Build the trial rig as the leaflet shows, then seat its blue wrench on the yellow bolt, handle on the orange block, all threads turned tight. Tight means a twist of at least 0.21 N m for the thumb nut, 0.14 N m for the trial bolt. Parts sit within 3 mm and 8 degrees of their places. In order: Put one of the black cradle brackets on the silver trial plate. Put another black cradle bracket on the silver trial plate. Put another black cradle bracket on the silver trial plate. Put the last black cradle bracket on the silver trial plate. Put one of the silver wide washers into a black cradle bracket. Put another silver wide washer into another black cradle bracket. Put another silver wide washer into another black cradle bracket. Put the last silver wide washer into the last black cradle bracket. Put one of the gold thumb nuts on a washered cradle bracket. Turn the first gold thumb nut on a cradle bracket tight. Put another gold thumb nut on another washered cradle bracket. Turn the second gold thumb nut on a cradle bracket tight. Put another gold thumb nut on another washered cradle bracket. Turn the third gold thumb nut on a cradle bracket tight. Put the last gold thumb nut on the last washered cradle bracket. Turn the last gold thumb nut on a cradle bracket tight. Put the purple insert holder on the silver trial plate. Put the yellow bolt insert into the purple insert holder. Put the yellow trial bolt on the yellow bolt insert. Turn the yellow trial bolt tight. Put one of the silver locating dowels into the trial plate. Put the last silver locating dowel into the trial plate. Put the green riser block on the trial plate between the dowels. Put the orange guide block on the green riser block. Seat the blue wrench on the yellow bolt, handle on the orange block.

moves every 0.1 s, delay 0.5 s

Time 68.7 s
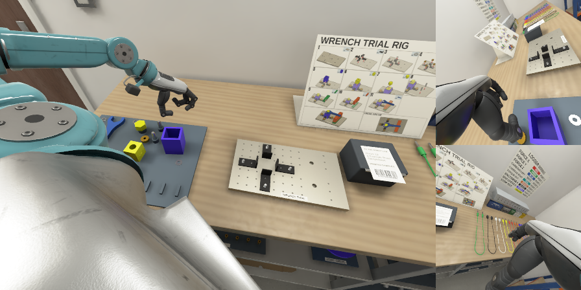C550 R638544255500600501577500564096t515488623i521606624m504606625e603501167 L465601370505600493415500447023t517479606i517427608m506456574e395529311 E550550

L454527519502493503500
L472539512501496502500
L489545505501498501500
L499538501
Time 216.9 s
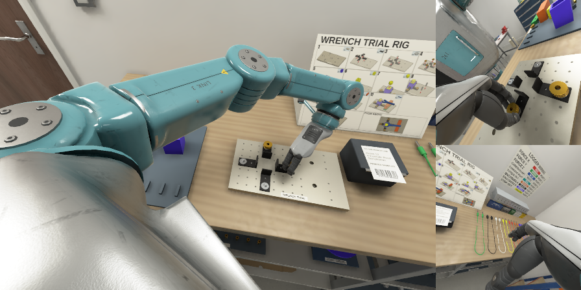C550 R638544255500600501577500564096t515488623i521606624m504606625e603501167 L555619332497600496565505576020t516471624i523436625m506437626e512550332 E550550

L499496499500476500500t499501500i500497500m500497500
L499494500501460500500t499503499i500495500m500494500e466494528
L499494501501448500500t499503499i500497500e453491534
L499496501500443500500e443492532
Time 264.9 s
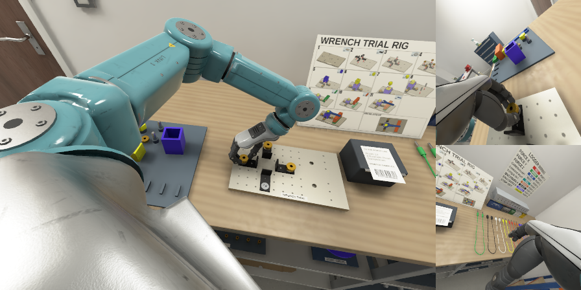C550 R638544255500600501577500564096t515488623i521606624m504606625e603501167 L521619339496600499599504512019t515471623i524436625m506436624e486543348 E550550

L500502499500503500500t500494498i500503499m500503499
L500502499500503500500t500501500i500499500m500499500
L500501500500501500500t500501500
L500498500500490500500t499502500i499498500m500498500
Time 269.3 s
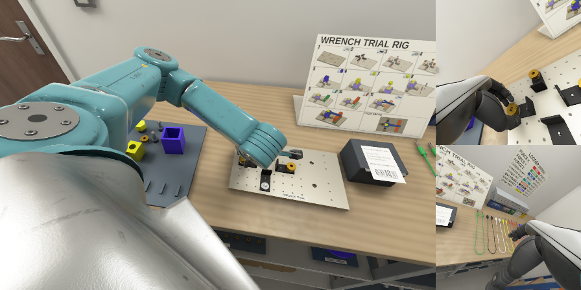C550 R638544255500600501577500564096t515488623i521606624m504606625e603501167 L520619339499600505519505402032t515477625i524430625m506430626e466558350 E550550

L500500501500504500500t501480493i499509497m500509496
L500500500500511500500t502474490i498512496m500512494
L499500501500520500500m499511495
L500500502500535500500t502475491i498512496m499512495
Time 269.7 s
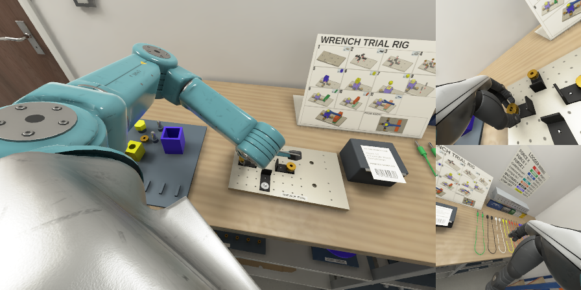C550 R638543255500600501577500564096t515488623i521606624m504606625e603501167 L521619339500600505514505401023t516473625i524434626m506435626e465556350 E550550

L500500502500549500500e449480498
L500499502500555500500m500511496
L500499501500554500500t500474491i499511497
L500500501500550499500
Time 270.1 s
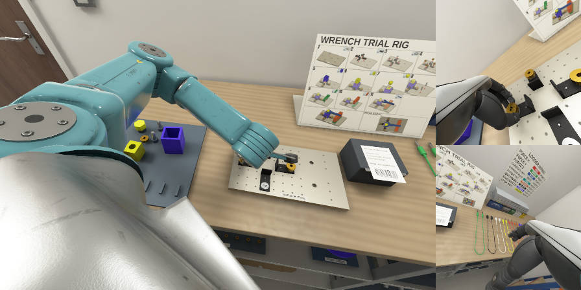C550 R638543255500600501577500564096t515488623i521606624m504606625e603501167 L520619338500600504498504400019t516471624i523436625m506436625e461555350 E550550

L500500501500546499500
L500500501500539499500
L500500501499533499500t499477492i498510497m500510496
L500500501499528499500t499478492m500509496
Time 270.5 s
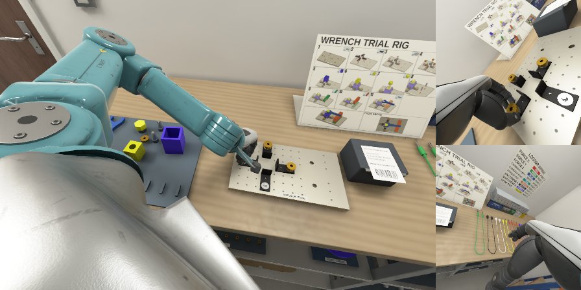C550 R638543255500600501577500564096t515488623i521606624m504606625e603501167 L520619339502600503431504428019t517471624i524436625m506437625e439547348 E550550

L500500500500525500500t499479493i498509497e501494501
L501500500500522500500
L501500500500521500500t499480493
L500500500500521500500
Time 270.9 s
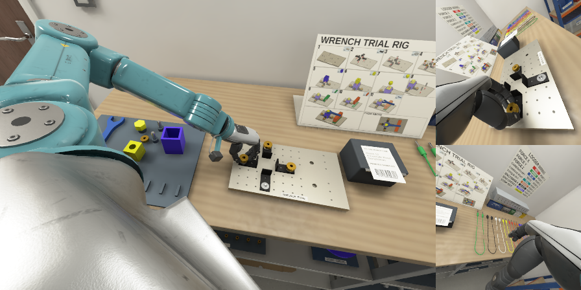C550 R638544255500600501577500564096t515488623i521606624m504606625e603501167 L520619339504600501403504478019t517471624i524436625m506437625e428543344 E550550

L500500500500522500500
L501500500500524500500t499478493i499510497
L501500500500528500500t500477492i499511497m500510496
L500500500500535500500e524501509
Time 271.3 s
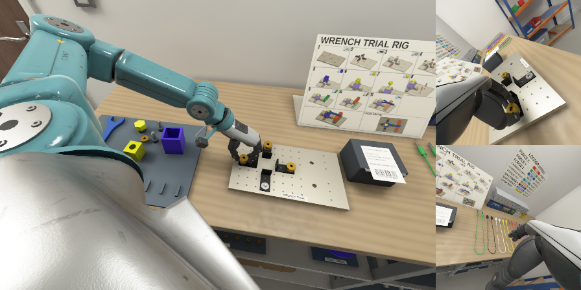C550 R638544255500600501577500564096t515488623i521606624m504606625e603501167 L520619339504600499401504511019t516471624i523436625m506436625e429542345 E550550

L501500500500542500500
L501500500499549500500
L501500499499554500500t499478493i498510497e549505510
L501500499500557500500
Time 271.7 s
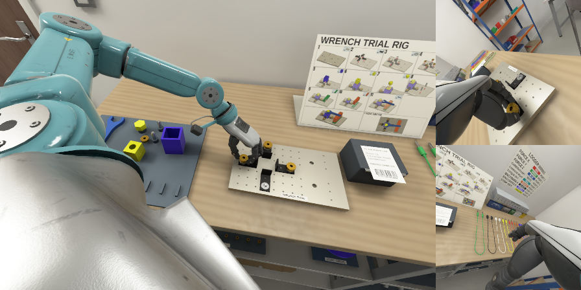C550 R638544255500600501577500564096t515488623i521606624m504606625e603501167 L520619339504600498411504545019t516471624i524436625m506436625e434542347 E550550

L501500499500557500500e555502503
L501500499500557500500t500479493i498509497m500509497
L501500499501557500500t500480493e550499496
L501500499501557500500i499508497m500508497
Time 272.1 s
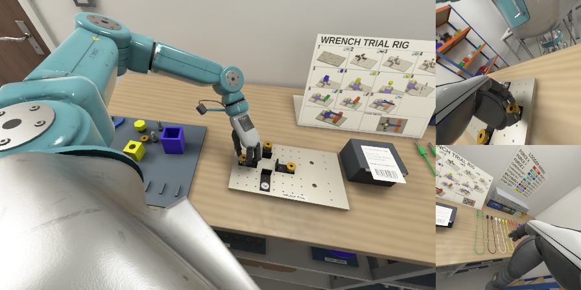C550 R638543255500600501577500564096t515488623i521606624m504606625e603501167 L520619339502600495460505591019t516471624i524436625m506436625e450543351 E550550

L500500499501557501500t499480494e538496493
L500500498501557501500
L500500499501555501500e525493493
L500500499501546500500t500479493i498509497m500509496
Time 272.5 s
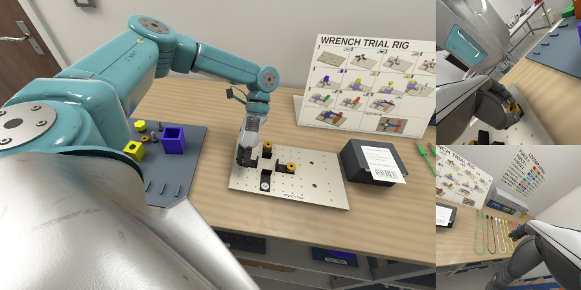C550 R638544255500600501577500564096t515488623i521606624m504606625e603501167 L521619339499600495541505591020t516471624i524436625m506437625e472544351 E550550

L500500499501534500500
L500500499501518500500
L500500500500506500500
hold
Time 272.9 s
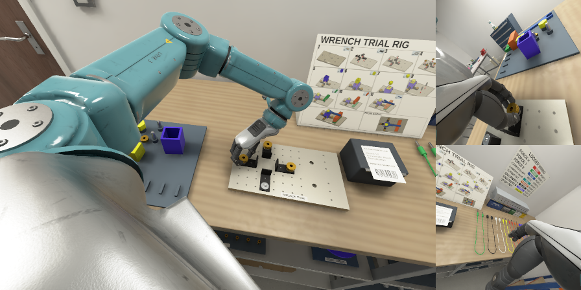C550 R638544255500600501577500564096t515488623i521606624m504606625e603501167 L520619339495600498594505533020t515471624i524436625m506436625e485542348 E550550

hold
L499500499501502500500t499484495i499507498m499507497
L499500499501503500500t500494498i500503499m500503499
L500500500500503500500t500501500i500499500m500499500
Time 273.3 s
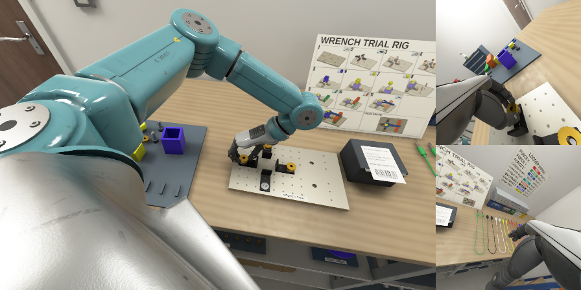C550 R638544255500600501577500564096t515488623i521606624m504606625e603501167 L521619339495600500600505502020t516471624i524436625m507436625e487541348 E550550

L500499500500501500500t500501500i500498500m500498500
L500497500500490500500t499501500i500498500m500498500
L500495500500476500500t499502500i500498500m500497500
L499495501500461500500t500504500i500496500m500496500e489501504
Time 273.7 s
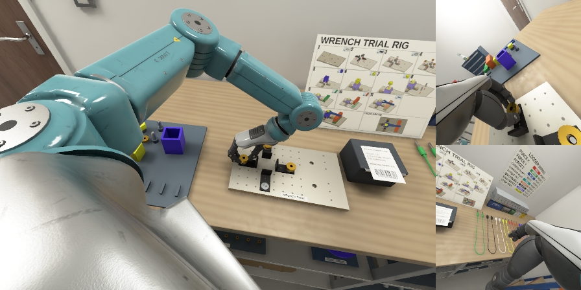C550 R638544255500600501577500564096t515488623i521606624m504606625e603501167 L520619339495600500600505500020t516471624i524436625m506436625e487541348 E550550

L499495501500449500500t500504500m500496500e482501506
L500496501500444500500i499498500e475503507
L500499500500443500500t499501500e468504507
L499500500500443500500
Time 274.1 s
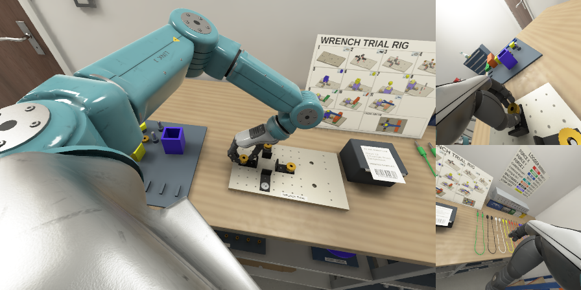C550 R638544255500600501577500564096t515488623i521606624m504606625e603501167 L521618339495600499599505515025t516474625i525433625m506433625e486542348 E550550

L499500501500443500500
L499500501500443500500t500499500e449499502
L499500500500443499500
L499500499500443499500
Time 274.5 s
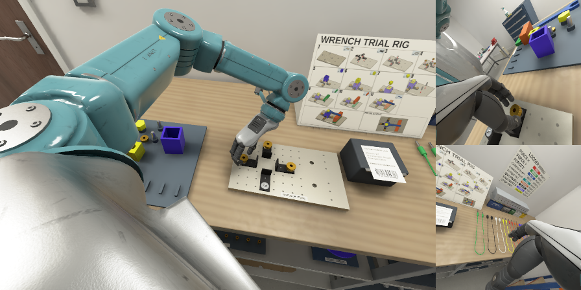C550 R638543255500600501577500564096t515488623i521606624m504606625e603501167 L520616339497600497559505581032t515477625i524430625m506430625e476542351 E550550

L499501499500444499500e446495491
L499500500500448499500
L500500500500453499500
L500500499500461499500
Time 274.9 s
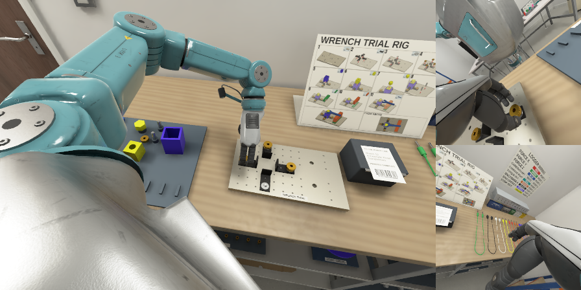C550 R638544255500600501577500564096t515488623i521606624m504606625e603501167 L521617339500600496479504598032t515477625i524430625m506430625e456543352 E550550

L500499498500469499500
L500499499500475500500
L500500499500478500500
L500501499500479500500
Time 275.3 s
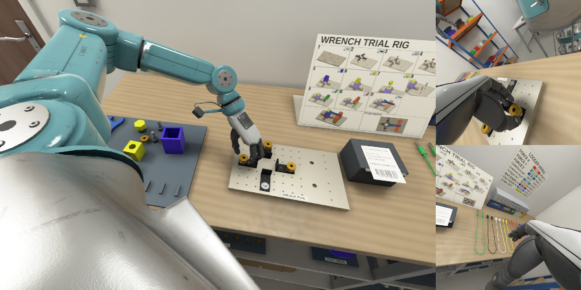C550 R638544255500600501577500564096t515488623i521606624m504606625e603501167 L520617339503600497417504555032t515477625i524430625m506430625e436541347 E550550

L500500500500479500500
L500500500500479500500
L500500500500477499500
L500500500500474500500
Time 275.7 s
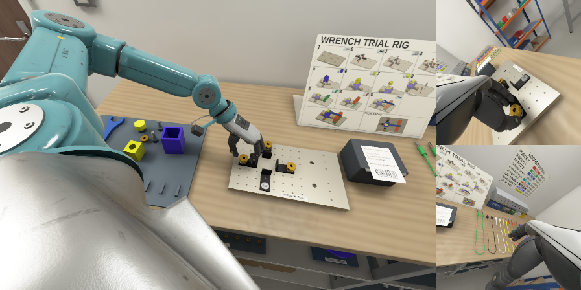C550 R638543255500600501577500564096t515488623i521606624m504606625e603501167 L520616339504600499402504518032t515477625i524430625m506430625e429541345 E550550

L500499500500470500500
L501499500501463500500e516504508
L501500500501457499500
L502500500501451499500e544509516
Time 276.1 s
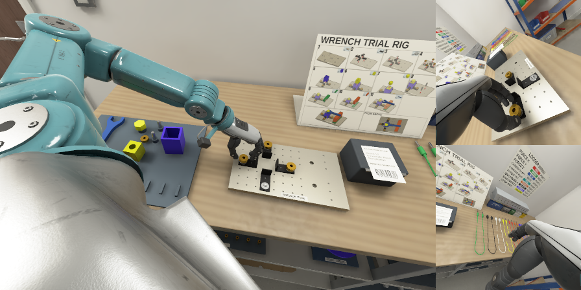C550 R638544255500600501577500564096t515488623i521606624m504606625e603501167 L520617339504600500401504487032t515477625i524430625m506430625e427542344 E550550

L501500500500447500500
L501502501500444500500e566515511
L500505500500445501500
L500506499501454501500
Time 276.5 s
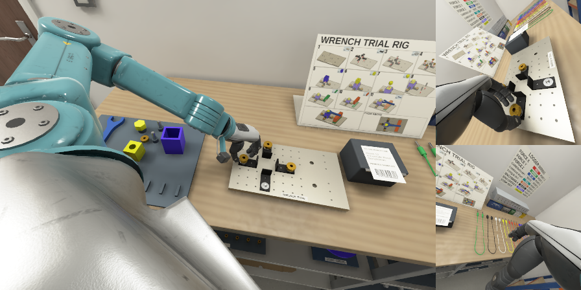C550 R638544255500600501577500564096t515488623i521606624m504606625e603501167 L520617339504600503421504439032t515477625i524430625m506430625e434544347 E550550

L500506498501467501500
L500504499500482501500
hold
L500501500500499501500
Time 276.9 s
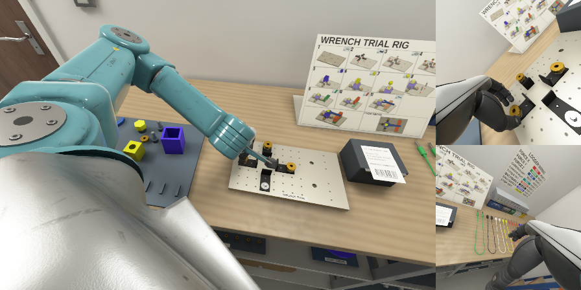C550 R638544255500600501577500564096t515488623i521606624m504606625e603501167 L520617339502600504488504401032t515477625i524430625m506430625e458550351 E550550

hold
hold
L499500500500502500500t500497500i500501500m500503500
L499500500500503500500t500494500i500504500m500505500
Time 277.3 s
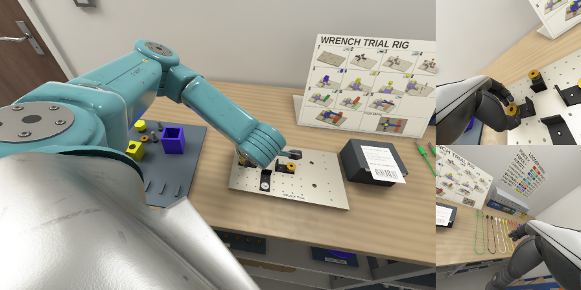C550 R638544255500600501577500564096t515488623i521606624m504606625e603501167 L520619339500600505519505402032t515477625i524430625m506430625e467555350 E550550

L500500500500503500500m500505500e499496501
L500500500500503500500t500499500i500504500m500505500e499495501
L500500500500504500500t500501500i500504501m500504500
L500500501500505500500m500500499
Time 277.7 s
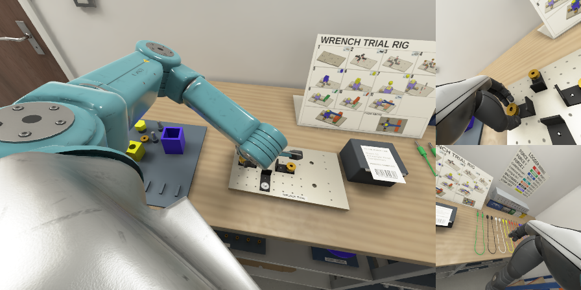C550 R638544255500600501577500564096t515488623i521606624m504606625e603501167 L520619339499600505518505402031t515476625i523430625m506430625e467555350 E550550

L500500500500511500500t500494499i500501500m500502499
L500500500500520500500t501483496i499504498m500506498
L500500500499536500500t502475492i499509496m499511496
L500500501499549500500t501480494i499508497m500509497
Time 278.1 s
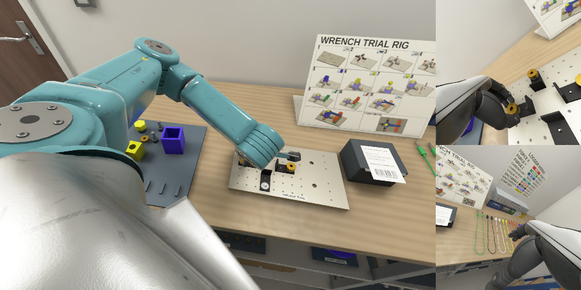C550 R638544255500600501577500564096t515488623i521606624m504606625e603501167 L520619339499600505513505401024t515474625i524434625m506435626e466554350 E550550

L500499501500555499500t501479493i499509497m500510496e438480493
L500499501500555499500t501476492i498510497m500511496
L500500501500551500500t501475491
L499500501500545500500
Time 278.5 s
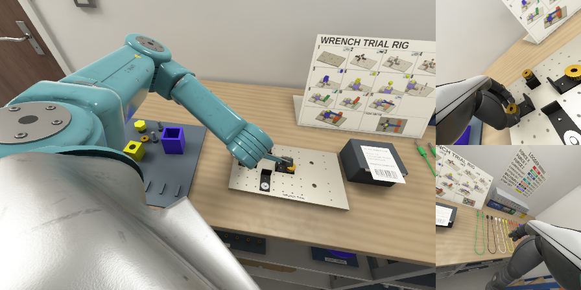C550 R638544255500600501577500564096t515488623i521606624m504606625e603501167 L520619339500600504482504402020t516471624i523436625m506437625e458551351 E550550

L500500501499538499500t501476492
L500500500499533499500t500478492
L500500500500528499500
L500500500500524500500
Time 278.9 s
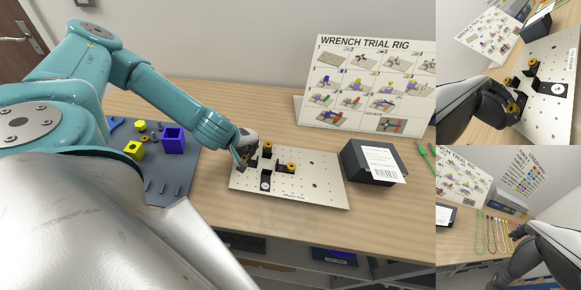C550 R638544255500600501577500564096t515488623i521606624m504606625e603501167 L520619339503600503418504443019t516471624i523436625m506437625e435544347 E550550

L500500500500522500500t500480493i499510497m500510496
L500500500500521500500i499509497
L500500500500520500500t499483495i499508498m500508497e504501502
L500500500500520500500
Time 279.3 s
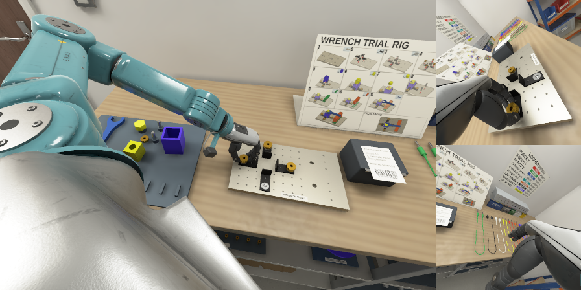C550 R638544255500600501577500564096t515488623i521606624m504606625e603501167 L520619339505600500401505489019t516470624i523436625m506437625e429542344 E550550

L500500500499523500500
L500500500500527500500t499484495
L500500500500534500500
L500500499500541500500
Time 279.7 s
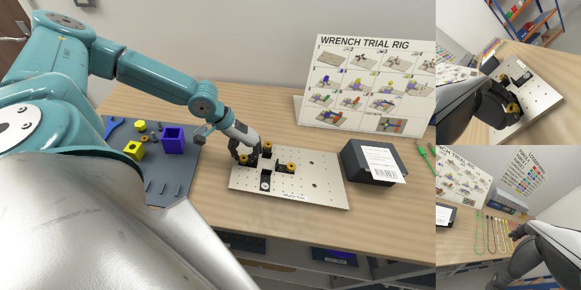C550 R638544255500600501577500564096t515488623i521606624m504606625e603501167 L520619339505600499402505519019t516471624i524436625m506437625e430541345 E550550

L501500499500549500500t499483494i499508497m499509496
L501500499500554500500t500481494i499509497e551503511
L501500499500556500500i499508497m500509496
L501499500500557500500t501478492i499509497m500510496
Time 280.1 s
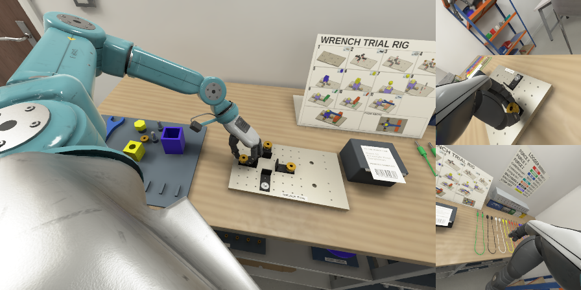C550 R638544255500600501577500564096t515488623i521606624m504606625e603501167 L520619339504600498417504556020t516471624i524436625m506436625e436542348 E550550

L500499499500558501500t501477492e555501500
L500500499501558501500t501476492
L501499499501557500500e546495494
L500499499501557500500e539491493
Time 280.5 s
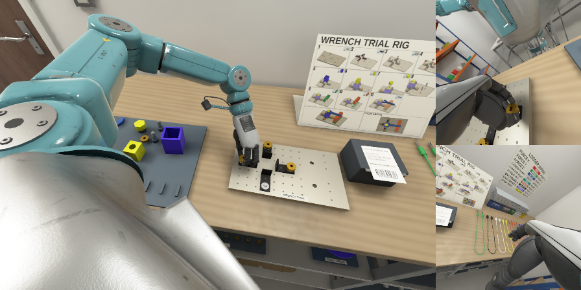C550 R638544255500600501577500564096t515488623i521606624m504606625e603501167 L520619339502600495478505597019t515471624i524437625m506437625e455544351 E550550

L500500499501558500500
L500500499501556501500e525492493
L500499499501546500500t500477492
L499499499501533500500
